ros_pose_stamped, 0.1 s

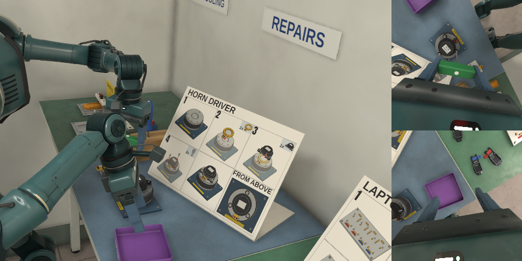R 407 -332 146, 33 -10 -94, -15 -99 5, 85. L 409 -50 176, 0 0 -100, -78 63 1, 75. Base. Camera 293 -1089 707, 25 87 -42, 97 -24 9
right_pose: {position: {x: 0.4070, y: -0.3325, z: 0.1463}, orientation: {x: 0.982, y: -0.071, z: 0.169, w: 0.039}}
right_gripper: {position: 0.0850}
left_pose: {position: {x: 0.4091, y: -0.0499, z: 0.1756}, orientation: {x: 0.430, y: -0.903, z: -0.003, w: 0.001}}
left_gripper: {position: 0.0755}
base: {forward: 0.0000, left: 0.0000, turn_left: 0.000}

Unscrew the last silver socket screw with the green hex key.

right_pose: {position: {x: 0.4074, y: -0.3328, z: 0.1459}, orientation: {x: 0.983, y: -0.071, z: 0.168, w: 0.039}}
left_pose: {position: {x: 0.4092, y: -0.0498, z: 0.1711}, orientation: {x: 0.625, y: -0.780, z: 0.000, w: 0.003}}
left_gripper: {position: 0.0656}
base: {forward: -0.0001, left: -0.0001, turn_left: 0.000}
